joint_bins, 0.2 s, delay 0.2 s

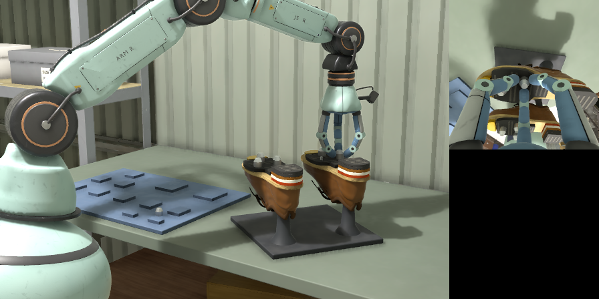R joints 30 41 61 5 70 115, 531 -316 952, 0 -1 -100, -84 -55 0, 20, tips 0 -18 146, 15 9 146, -16 9 146. Torso joints 232. Base. Camera -780 -982 1295, 78 59 -23, 60 -80 -1

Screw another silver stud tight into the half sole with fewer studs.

128 128 129 128 127 47 42 128 128 128 128 128 128 127 129 129 128 128 128 128
